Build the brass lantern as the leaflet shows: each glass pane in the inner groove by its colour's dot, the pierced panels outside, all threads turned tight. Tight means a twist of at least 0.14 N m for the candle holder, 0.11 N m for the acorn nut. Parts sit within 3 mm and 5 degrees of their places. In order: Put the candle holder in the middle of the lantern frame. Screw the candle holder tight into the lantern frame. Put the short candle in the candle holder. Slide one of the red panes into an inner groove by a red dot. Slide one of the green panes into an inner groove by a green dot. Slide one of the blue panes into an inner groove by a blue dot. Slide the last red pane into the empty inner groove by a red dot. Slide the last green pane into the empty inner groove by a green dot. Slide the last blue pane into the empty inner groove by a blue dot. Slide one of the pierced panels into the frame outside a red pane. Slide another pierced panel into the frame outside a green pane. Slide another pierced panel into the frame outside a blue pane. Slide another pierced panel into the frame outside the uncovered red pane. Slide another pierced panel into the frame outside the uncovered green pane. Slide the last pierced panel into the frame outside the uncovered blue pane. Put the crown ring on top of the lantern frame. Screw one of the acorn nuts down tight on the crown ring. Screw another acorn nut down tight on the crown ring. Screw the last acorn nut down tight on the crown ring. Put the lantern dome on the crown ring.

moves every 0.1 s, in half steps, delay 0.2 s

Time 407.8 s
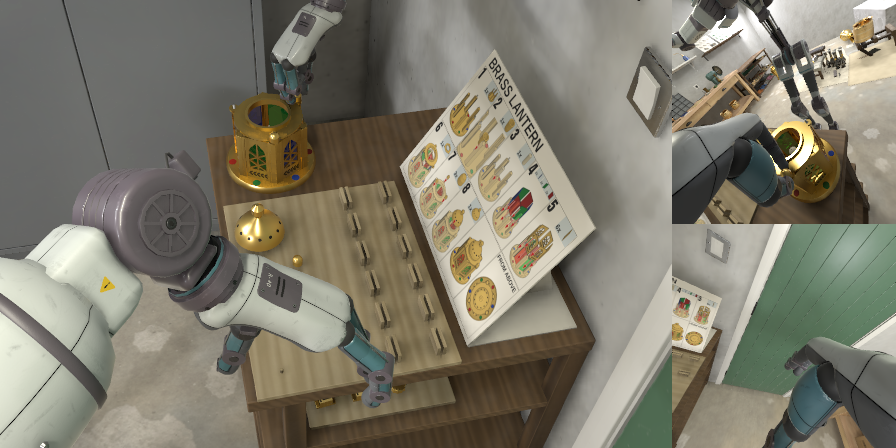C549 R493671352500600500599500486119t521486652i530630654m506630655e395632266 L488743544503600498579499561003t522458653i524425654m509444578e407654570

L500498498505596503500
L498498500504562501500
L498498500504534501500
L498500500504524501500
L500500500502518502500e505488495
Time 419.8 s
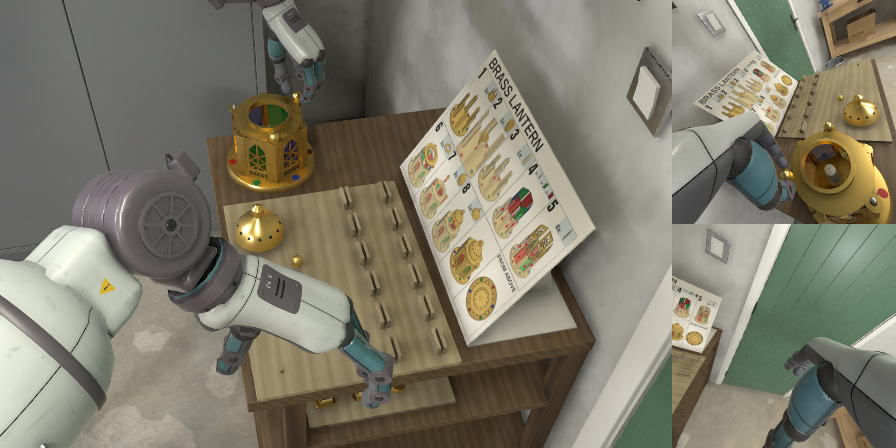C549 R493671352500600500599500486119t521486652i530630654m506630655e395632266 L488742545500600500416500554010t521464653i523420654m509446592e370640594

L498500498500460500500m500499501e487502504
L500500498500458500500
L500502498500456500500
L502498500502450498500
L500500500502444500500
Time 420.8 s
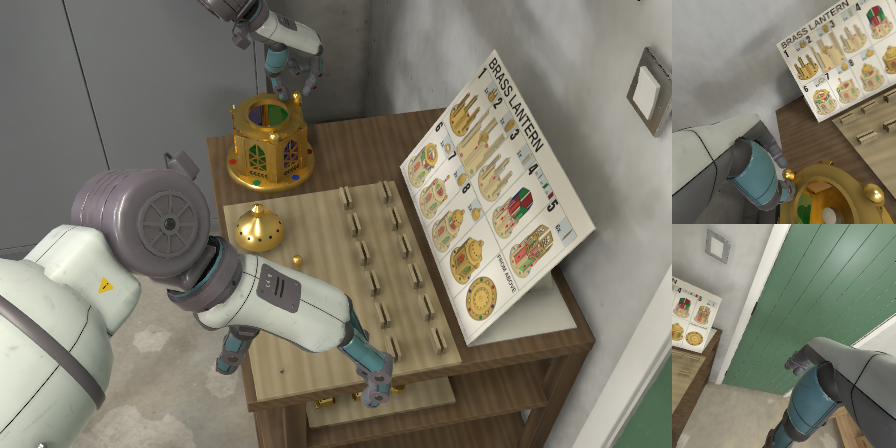C549 R493671353500600500599500486119t521486652i530630654m506630655e395632266 L487741545501600498417500444010t520463653i523420654m509445593e372648593

L499504496502396502500
L501500496503412504500e583522453
L499500496503432506500
L498502498503448504500
L498506498503458504500
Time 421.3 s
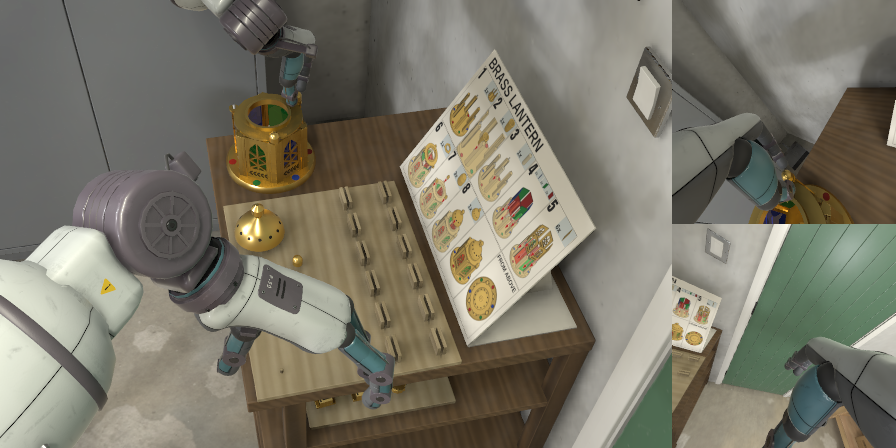C549 R494671352500600500599500486119t521486652i530630654m506630655e395632266 L487742545502600498483499401010t521463653i523420654m509445593e390654583

L500504498503474504500e527506479
L500502498503490504500
hold
hold
L498502502i500499500
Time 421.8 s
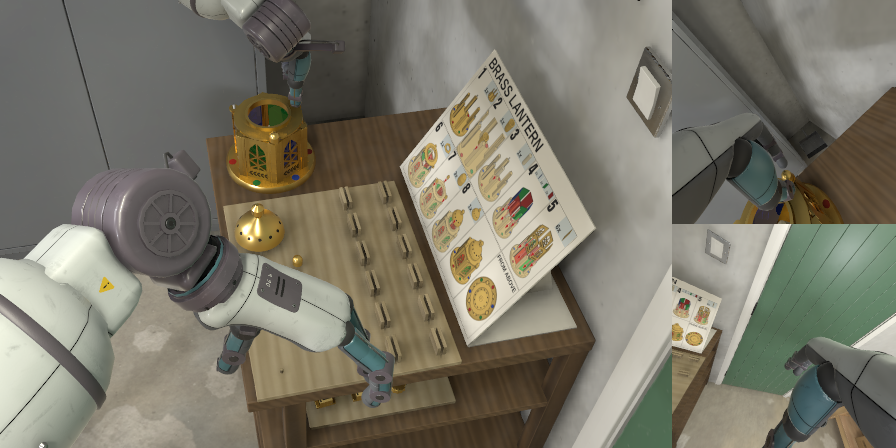C549 R493671352500600500599500486119t521486652i530630654m506630655e395632266 L487743544500600500499500400010t521464653i523420654m509445593e396656579

L498502502498504500500t500497500i500503500
L498502500498508500500t500496500
L500500500500514500500t500496500i500503500
L502500500500526500500t500496500i500504500
L500500500500538500500t500501500
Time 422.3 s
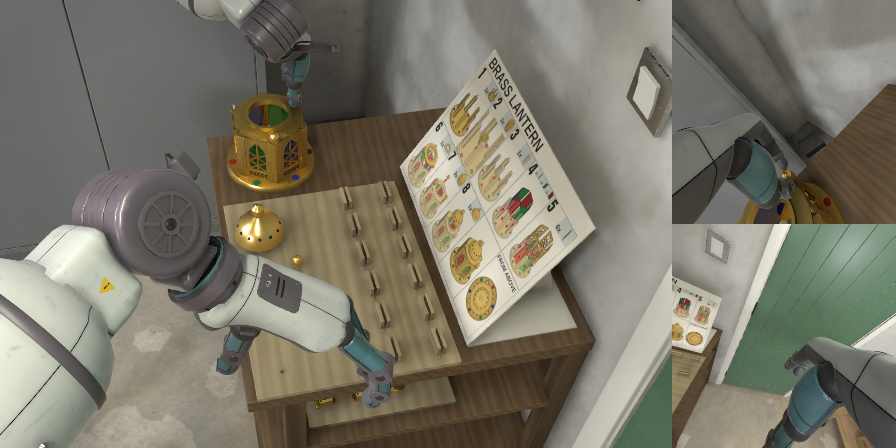C549 R493671352500600500599500486119t521486652i530630654m506630655e395632266 L487743545500600499493499400006t521461653i524423655m509445593e394656580

L498500500500554498500t501500500i500499500e460480529
L498500500498568498500t501494499i501504499m500500498
L498500502498586500500t501489497i502510497m500501496e428476543
L500500502498600498500t500487496i502513496
L500500502498604498500m500500496e416474541
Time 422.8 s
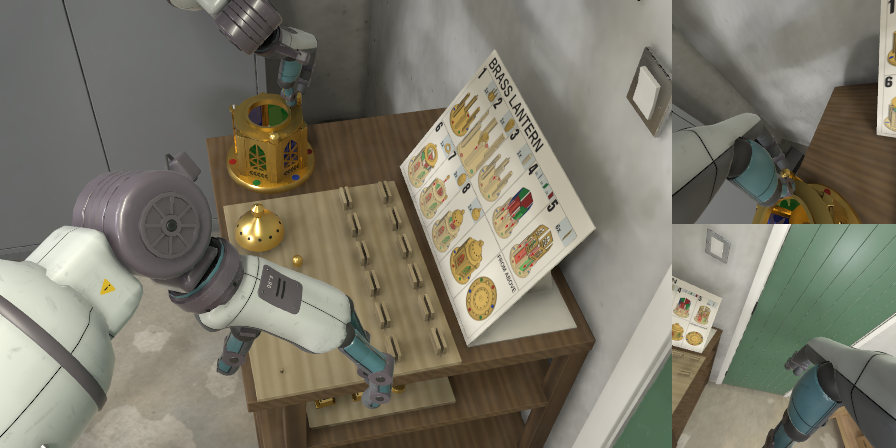C549 R493671352500600500599500486119t521486652i530630654m506630655e395632266 L487743545499600500440499420003t522459653i524425655m509445591e383651588

L498498502498600498500t500487496i502513496m500500496
L500498500495588497500m500500496e447474521
L500500500496578499500t500488497m500500496
L500498500496566499500m500500496
L500500500496554499500e502458500
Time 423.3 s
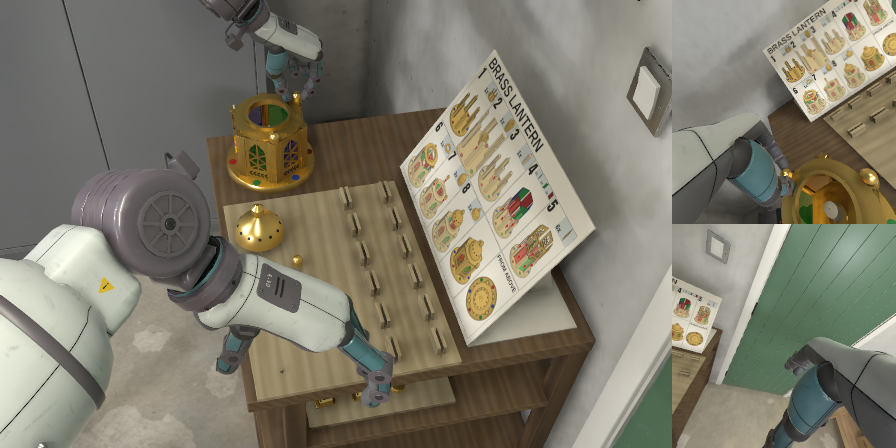C549 R493671352500600500599500486119t521486652i530630654m506630655e395632266 L487743545500600501400500501002t521457653i524425655m509446584e368644594

L500500500496548499500m500500496
L500500500498544500500
L500500500498542500500
L500500502498540500500t502488496m500499499e510500496
L500500500500542500500
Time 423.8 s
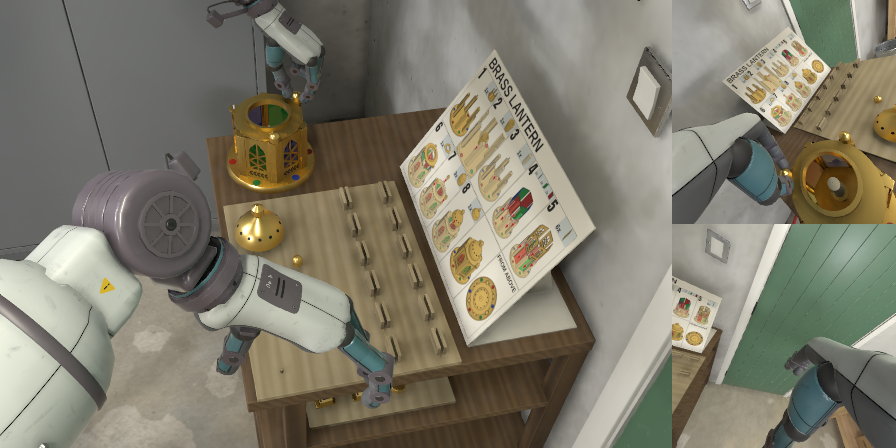C549 R493671352500600500599500486119t521486652i530630654m506630655e395632266 L488743545501600500408501539002t521457653i524425655m509446580e370637594

L502500500500546500500
L500498500498548500500
L500498500498556500500e517542493
L500500498500566500500
L502500498500576500500
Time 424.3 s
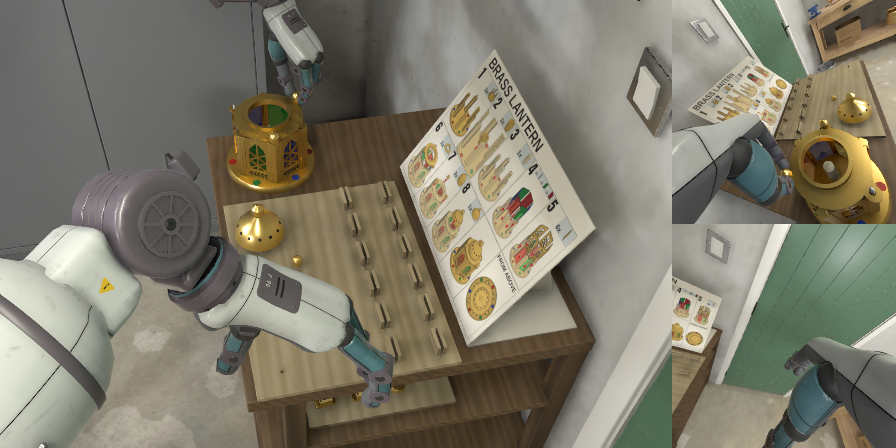C549 R493671352500600500599500486119t521486652i530630654m506630655e395632266 L488743545501600500434501575002t521457653i524425655m509445579e372646593

L500500498500586502500e569530464
L497500496500596502500
L493500493501604504500e596514443
L491500495503606504500e600506436
L493500497505608503500e596498432
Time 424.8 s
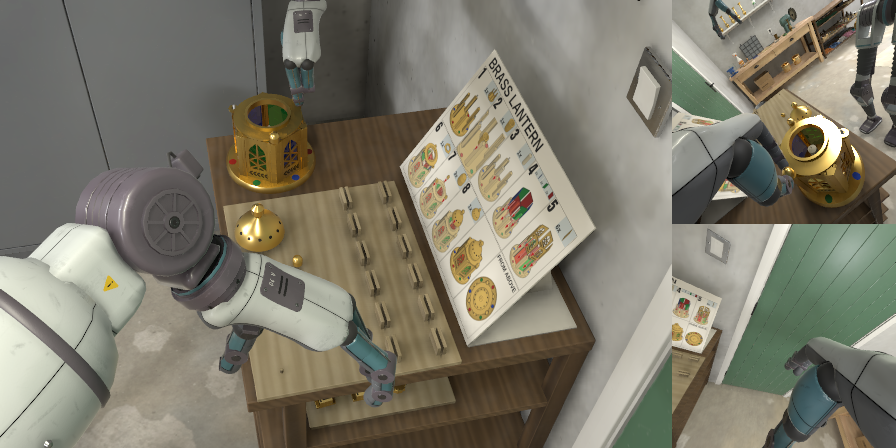C549 R494671353500600500599500486119t521486652i530630654m506630655e395632266 L489743545502600498511501599001t519457652i524425655m509445579e391654583

L496500499505608503500
L496500501505608503500e574490436
L494500503504608501500t506487496
L494500503506608501500e547474457
L496500503506592501500
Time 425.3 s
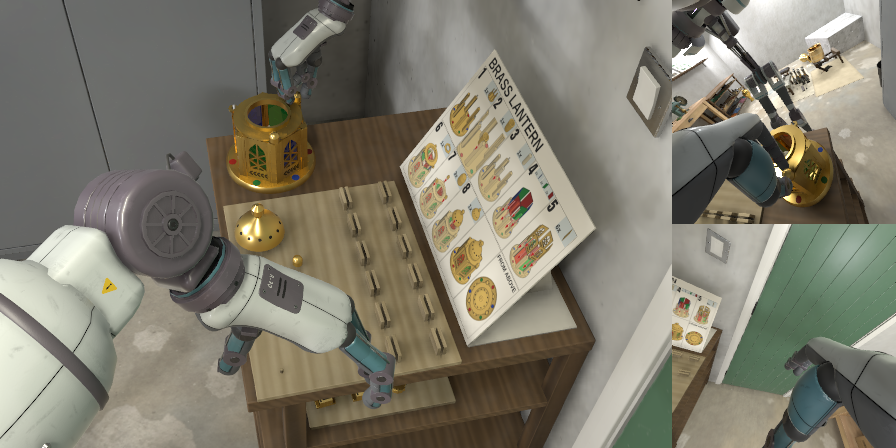C549 R494671352500600500599500486119t521486652i530630654m506630655e395632266 L488743544502600497594499533002t519458652i524427654m509445579e410653567

L499500504506560501500
L499500506504534501500
L499500506504522501500
L499500506504516499500
L499500506504508499500
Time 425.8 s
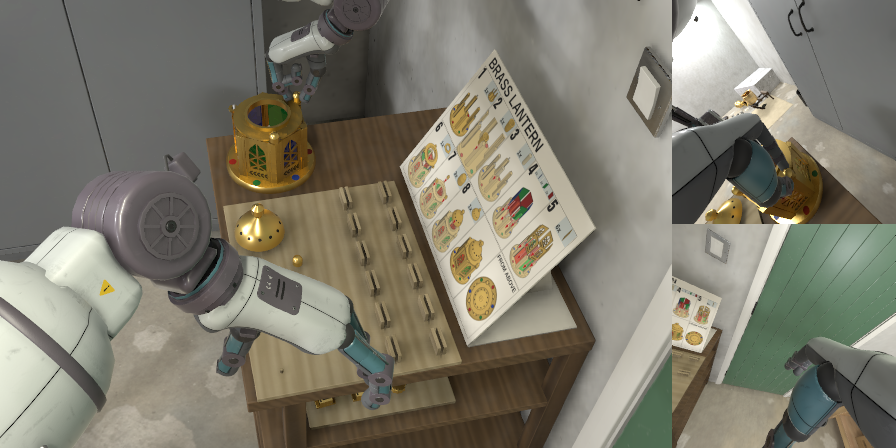C549 R493671352500600500599500486119t521486652i530630654m506630655e395632266 L487743543501600498599499490002t521458652i524426654m509445579e415649563

hold
L501500506502500500500
hold
hold
L499500506502498500500t503492498i501506498e502492500
L499498508502494500500t500499500i500501500
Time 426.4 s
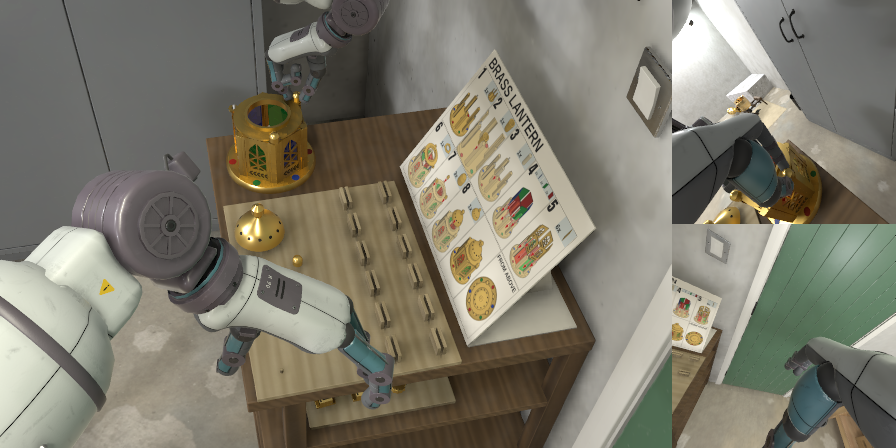C549 R493671352500600500599500486119t521486652i530630654m506630655e395632266 L487743543501600498599499485002t521458652i524426654m509445579e415649563

L501496508502486500500t500501500i500499500
L501496506502476500500
L501498504502462500500t501500500i500499500
L500500502502444500500t501501500i500499500e490512510
L500500502500420498500t501502500i500497500
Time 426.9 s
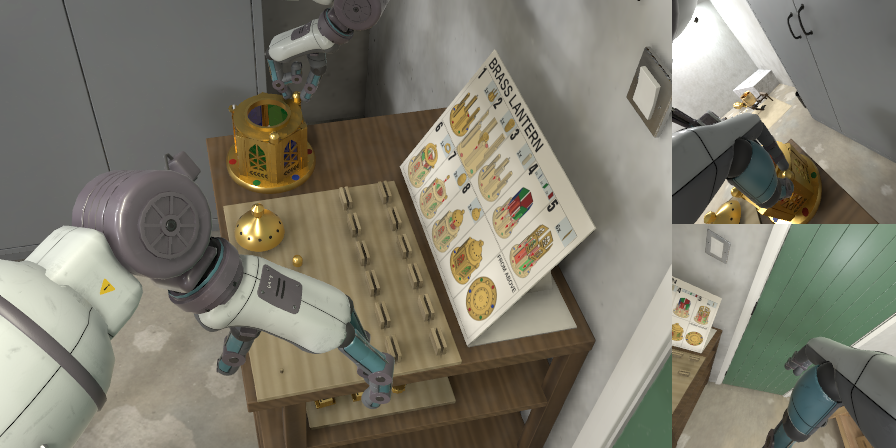C549 R493671352500600500599500486119t521486652i530630654m506630655e395632266 L487742544500600499600500504005t520460653i524425654m509445579e415650564

L500500502500400498500e463518535
L501500504500392500500
L501498504498392498500i499499500m500501505e435508556
L498500502498392498500t500501500i499498500m500500507
L500498502498390498500m500501504e407498569
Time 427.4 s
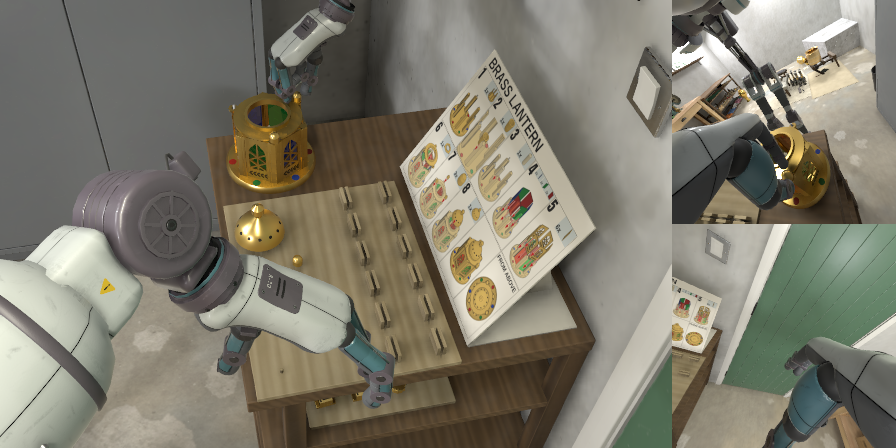C549 R493671352500600500599500486119t521486652i530630654m506630655e395632266 L488742544500600501568499574008t521462653i524422654m509445579e404654573

L500500502497390496500t501501500m500500503
L500496502497394496500m500500503e397484563
L498498500497402496500t501501500
L498498500497408496500m499500503e420470540
L498498500497420496500m499500503
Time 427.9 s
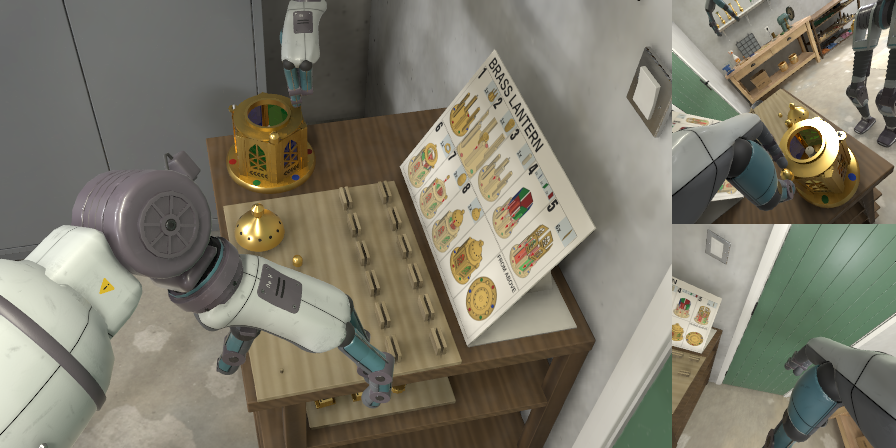C549 R493671352500600500599500486119t521486652i530630654m506630655e395632266 L488742545499600501466499594010t521463653i523420654m509445587e380651589

L500496500499432494500
L500500498499440496500m500500503e474454513
L500498500500448498500
L500496500500456498500m500500502
L498500498500460498500
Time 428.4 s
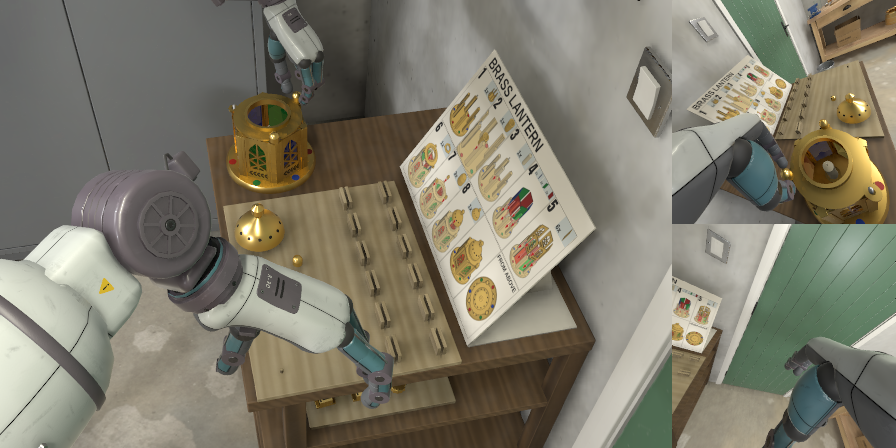C549 R493671352500600500599500486119t521486652i530630654m506630655e395632266 L488742545500600500420500559010t522464653i523420654m508446591e371639593

L500500498502462498500m500500501e494486503
L500498498502462498500e485514507
L498502500500460500500
L502496502500456500500
L500502498500448500500
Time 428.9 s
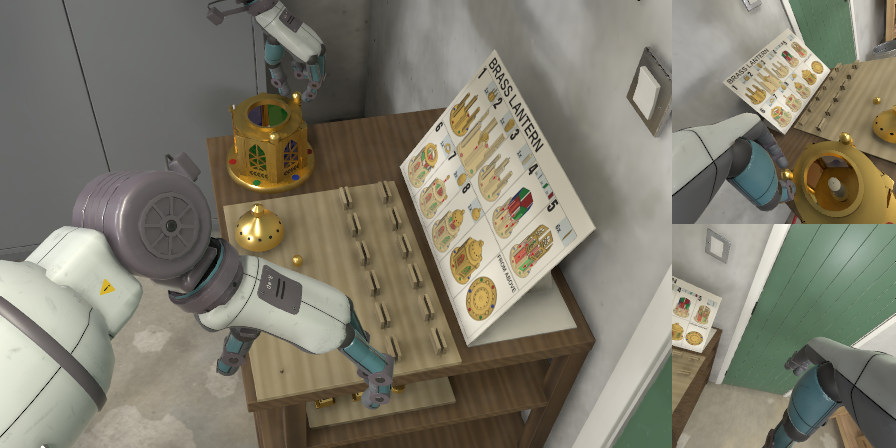C549 R493671352500600500599500486119t521486652i530630654m506630655e395632266 L487742545500600499403500525010t522464653i523420654m508446593e369637594

L500502498502440500500
L500500500502430500500e515530493
L500500500502418500500
L500500498502408500500e557524476
L500504498502402502500
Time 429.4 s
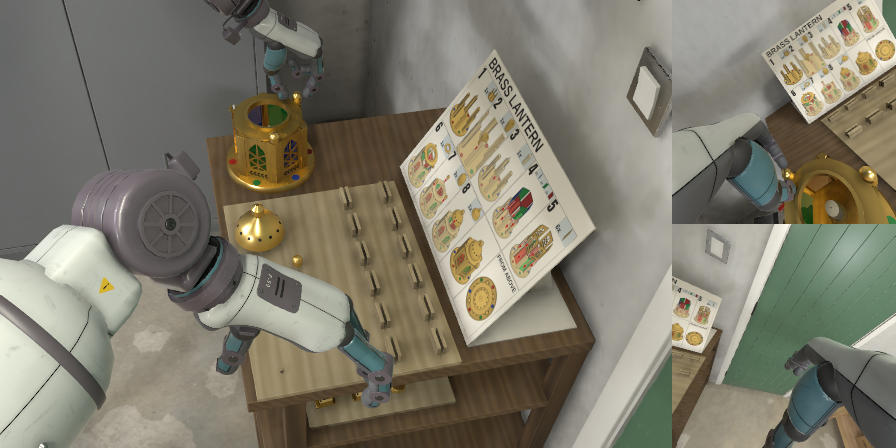C549 R493671352500600500599500486119t521486652i530630654m506630655e395632266 L487742545500600498405500469010t522464653i523420654m508446593e371645593

L499502496504398501500t500501501e588524456
L499502496505400503500
L499500496503418504500e575520454
L497504496503438504500
L498504498503452504500
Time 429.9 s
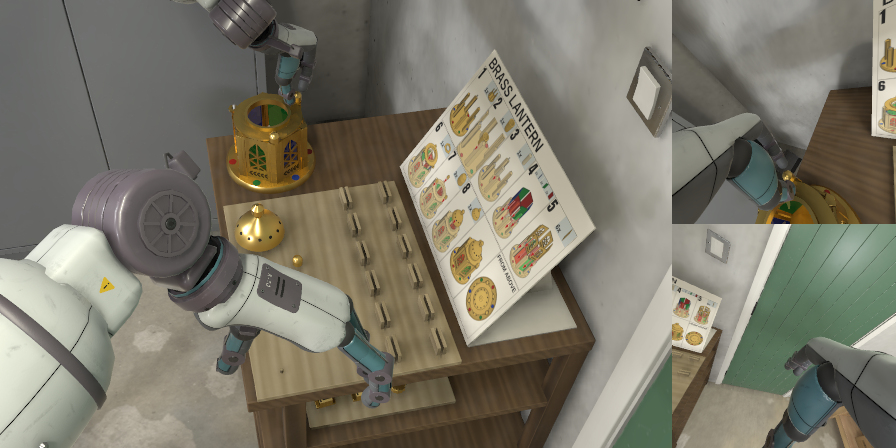C549 R494671352500600500599500486119t521486652i530630654m506630655e395632266 L488742545502600498466499406011t521464653i523420654m508446593e390651584

L498506498501464504500
L498506498501480504500
hold
hold
hold
